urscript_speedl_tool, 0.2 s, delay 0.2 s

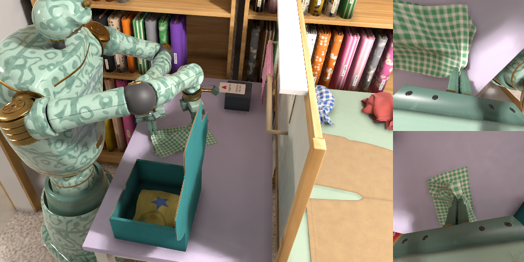R -4 847 1007, 8 100 2, 34 -1 -94, 2. L -172 922 1034, 5 100 -6, -97 3 -22, 4. Base. Camera 944, 0 66 75, 100 0 0

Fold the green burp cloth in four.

speedl(in_tool([0.013, -0.010, 0.017, -0.03, 0.01, -0.07]), a=5) # right
rq_move(248) # right
speedl(in_tool([0.000, 0.000, 0.000, 0.00, 0.00, 0.00]), a=5) # left
rq_move(252) # left
set_base([0.000, 0.000, 0.00])
